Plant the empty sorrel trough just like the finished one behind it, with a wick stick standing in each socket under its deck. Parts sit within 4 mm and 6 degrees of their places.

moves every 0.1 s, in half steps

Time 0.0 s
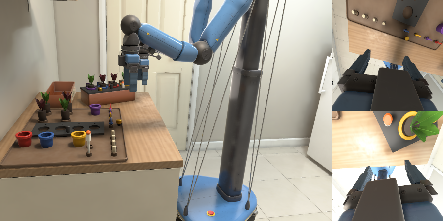C520 R473598641500600500467500594094e544557672 L470575522500600500467500594094e539541553

R500500500500500500460
R500492500500500500460 L505500501499500503500
R500478500499500503460 L514498504499498505500
R493456500496502509460 L526498505497498506500
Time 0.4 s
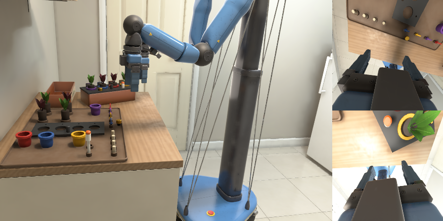C520 R472595641498600499467500595070e544557672 L471574523497600499466500594094e541542554

R483432499494502517460 L537498508496496509500
R465416500491502524465 L549496513495494512500
R447410501490504527500 L559496514495494515500
R428416503491504524500 L567496516495492515500
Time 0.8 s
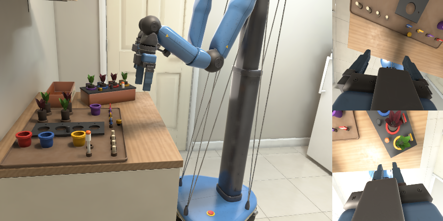C520 R463576640481598493470501595028e541556672 L483574525487599495462500593094e553549558

R411432504495504519500 L573496517493490516500
R399448506498504513500 L573498517493490516500
R395462507500504504500 L572498516491490517500
R395470507501504502500 L566498514491492517500
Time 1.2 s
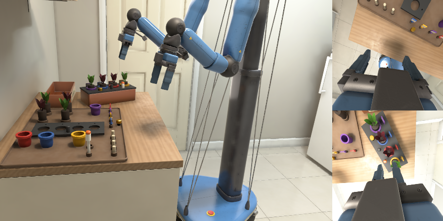C520 R441566641473596492472500596028e524553667 L499573529475596487455500590094e573556567

R396474508501504502500 L559496514494494513500
R406476507499504503500 L551496512494494510500
R420480506499502505500 L543498510496494509500
R441486502499502505500 L534500506497496506500
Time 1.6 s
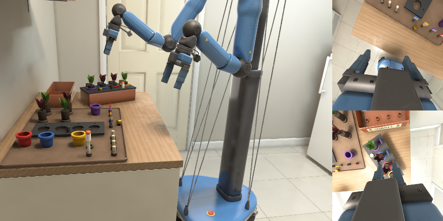C520 R421561643471595492474500597028e507545664 L510572532468593483452500587094e588557575

R463492501 L524498505
R482496501 L514498504498500501500
R493498500501500502500
hold
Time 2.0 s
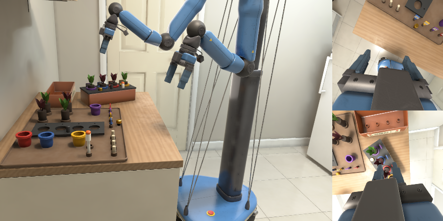C520 R417560643470595492475500597028e503543664 L512572532467593481451500587094e592557577

hold
hold
L500500500 B501501503
B503503511
B505506522
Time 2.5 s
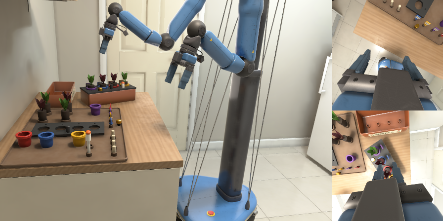C520 R417560640470595492474500597028e502543662 L513572531468593481450500587094e593557576

B508508534
B511511544
B513514552
B514516560
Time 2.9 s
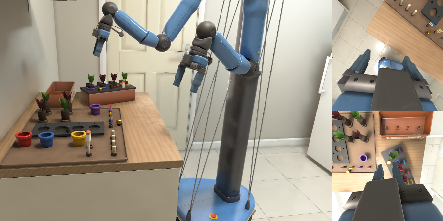C520 R415560612471595488462500592028e497543645 L524572516470593477439500580094e597557572

B515518566
B516519572
B517520575
B517520577
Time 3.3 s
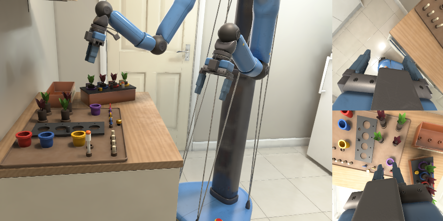C520 R419560565475595482443500582028e492543615 L547572495476593471424500565094e606557565

B517520577
B517520576
B517519573
B516518568
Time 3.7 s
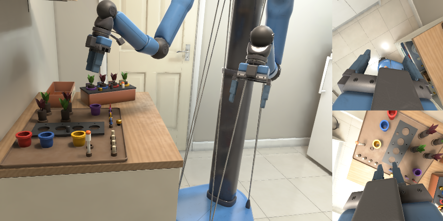C520 R436560516479595477425500566028e495543582 L575572478483593466411500545094e617557560

B514516562
B513514554
B511512546
B508509536
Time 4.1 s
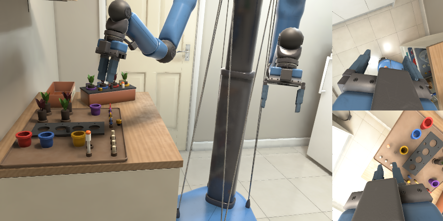C520 R455560484483595474415500553028e502543559 L599572470489593464404500529094e626557558

B506506526
B504503514
hold
hold
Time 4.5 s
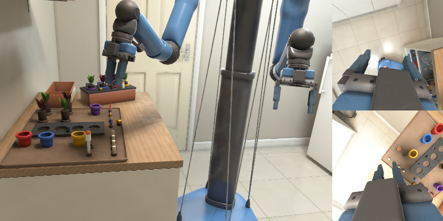C520 R461560475485595473412500548028e504543552 L606572468491593464403500524094e628557558

hold
hold
hold
hold
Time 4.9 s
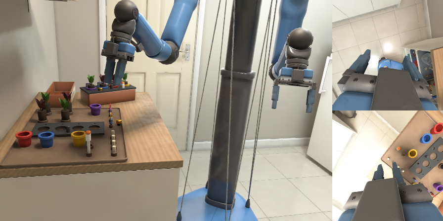C520 R461560476485595473412500548028e504543553 L606572469491593463403500525094e628557558

R502502499 L502502499
R500510500e500510500 L500510500e500510500
R498522501e500524500 L498522501e500524500
R498534501e500536500 L499534503e500536500
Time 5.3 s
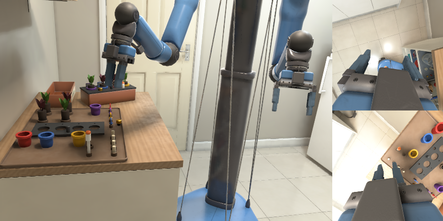C520 R461563476485595473412500548028e504545553 L606575469491593463403500525094e628559558

R500544500e501542502 L500544500e501540502
R500550500e502544503 L500550500e500540504
R500548500e502542503 L500548500e500540504
R500542500e501540502 L500542500e501540502
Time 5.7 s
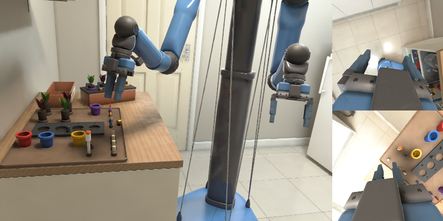C520 R461573476485595473412500548028e504555553 L606585469491593464403500525094e629568559

R500536500e499538498 L500536500e499540498
R500536500e499540498 L501536502e499540498
R500540500e500542500 L500540500e500542500
R500540500e500542500 L500540500e500542500
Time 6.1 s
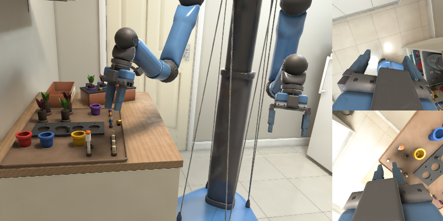C520 R461582476485595473412500548028e504563553 L606594469491593463403500525094e629577559

R500540500e500542500 L500540500e500542500
R500538500e500540500 L500540500e500542500
R501538502e500540500 L500540500e500540500
R501538502e500540500 L500538500e500540500
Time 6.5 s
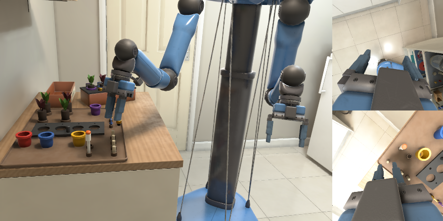C520 R461591476485595473412500548028e504573553 L606603469491593463403500525094e629586559

R500534500e499538498 L501534502e499540498
R500524500e497534495 L501522502e498538492
R500510500 L500510500
hold
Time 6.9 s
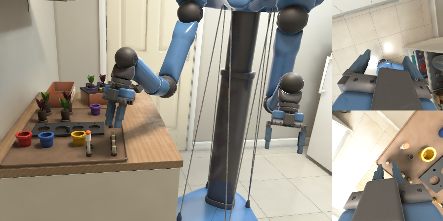C520 R461597476485595473412500548028e504579552 L606609469491593464403500525094e628594558

hold
hold
hold
R500490500
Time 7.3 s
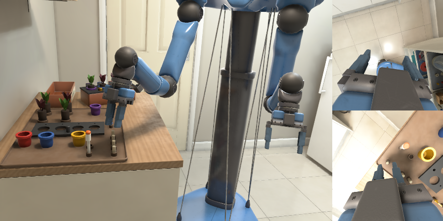C520 R461596476485595473412500548028e504579553 L606609469491593463403500525094e628593558

R502480499
R503480498
R506490499
R504518500
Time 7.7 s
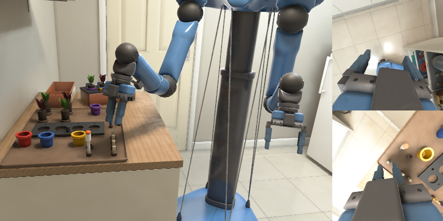C520 R461593475485595473412500548028e504578551 L606609469491593463403500525094e628593558

R503548501
R500564500
R500564500500498500500
R500548500
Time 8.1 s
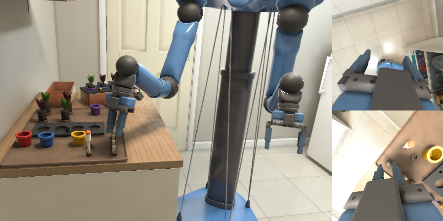C520 R462605475485595473412500548028e506581555 L606609469491593464403500525094e628593558

R501530502
R501512502
hold
hold
hold
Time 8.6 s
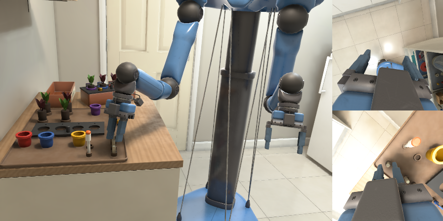C520 R462609475485595473412500548028e507582557 L606609469491593463403500525094e628593558

hold
R500510500
R500522500
R500532500
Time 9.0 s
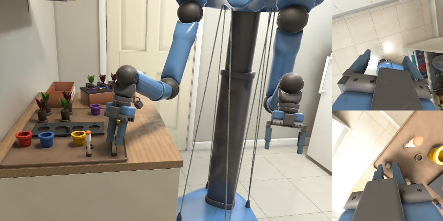C520 R462613475485595473412500548028e507582557 L606609469491593463403500525094e628593558

R500536500
R499530498
R500518500
R501508502
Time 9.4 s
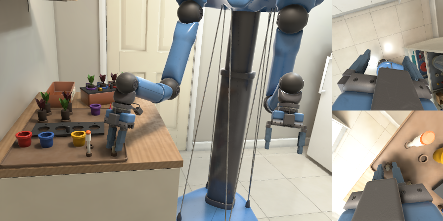C520 R462618475485595473412500548028e508583559 L606609469491593463403500525094e628593558

R500502500
hold
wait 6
R501498502500500500482
hold
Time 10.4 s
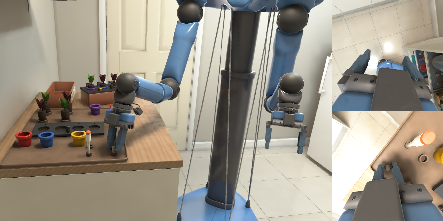C520 R462618475485595473412500548028e508583559 L606609469491593463403500525094e628593558

hold
hold
hold
hold
R500498500
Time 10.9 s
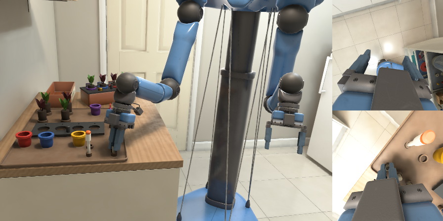C520 R462618475485595473412500548011e508583559 L606609469491593463403500525094e628593558

R500492500
R500482500
R500474500
R495464508
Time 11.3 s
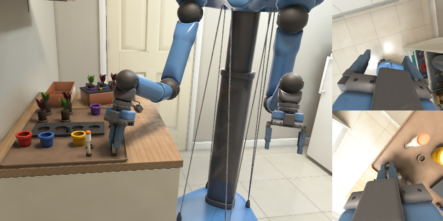C520 R462616475485595473412500548011e508583558 L606609469491593463403500525094e628593558

R487448517
R475440536
R461442556
R450450572500502500500
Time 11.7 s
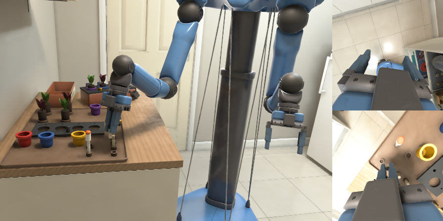C520 R456603483485595473412500548011e504582559 L606609469491593464403500525094e628593558

R443460580498502501500
R442468583497500502500
R440474582496500505500
R440476582495502508500
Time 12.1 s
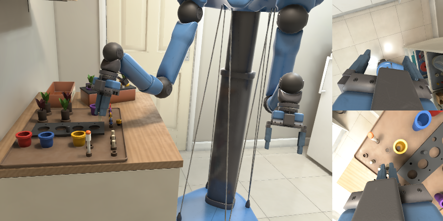C520 R443595501483594470412500548012e500584566 L606609469491593464403500525094e628593558

R440476582493502509500
R440476582493502509500
R440478582496502509500
R438480583498502508500
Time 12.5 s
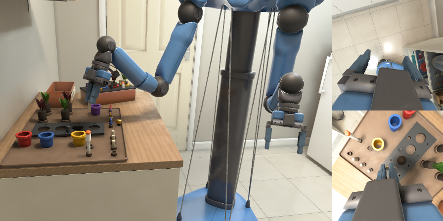C520 R430590519477591466413496549012e496585574 L606609469491593463403500525094e628593558

R438482583498502508500
R439484585500502507500
R439486585501504506500
R439488585501504506500
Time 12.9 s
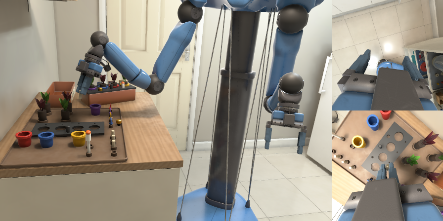C520 R416586537472590466414492551012e490584580 L606609469491593463403500525094e628593558

R439488585501502506500
R440490587503502505500
R438492588504502502500
R440494587504502500500
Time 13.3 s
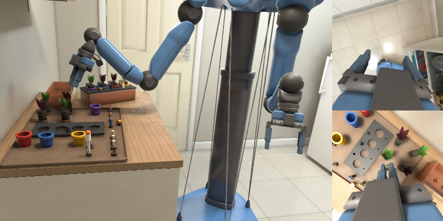C520 R404585554468589467415489552012e483581587 L606609469491593463403500525094e628593558

R440496587506500499500
R443498587507500496500
R443500587505500492500
R443506587505498488500
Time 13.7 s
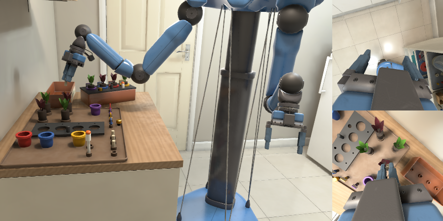C520 R388584576472591471415490551012e472574594 L606609469491593464403500525094e628593558

R444512586505496485500
R447522583504496484500
R447534580502498485500
R452550572501498490500
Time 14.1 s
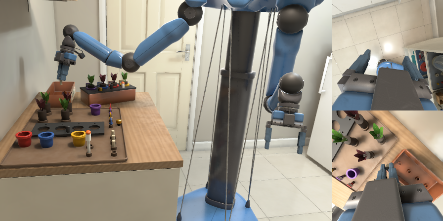C520 R376589594484595472413500548012e460562602 L606609469491593463403500525094e628593558

R460564558
R471570541
R482566525
R493554511
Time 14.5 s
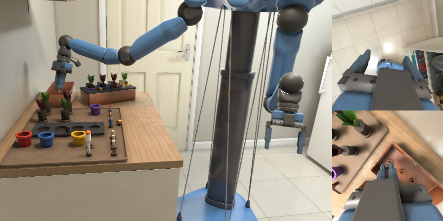C520 R369604604486595472412502548012e456556607 L606609469491593463403500525094e628593558

R497536502
R499520498
hold
R500502500
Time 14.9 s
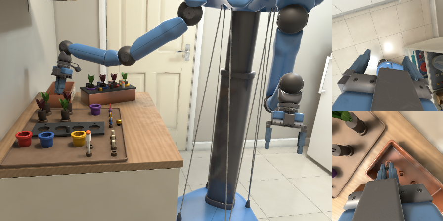C520 R369609604486595472412501548012e456557607 L606609469491593463403500525094e628593558

hold
hold
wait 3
R500502500
R498504497
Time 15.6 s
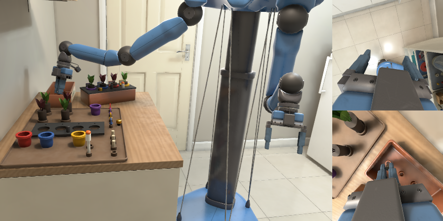C520 R369609604486595472412501548012e456557607 L606609469491593463403500525094e628593558

R497508495
R498510497
R500510500
R500510500
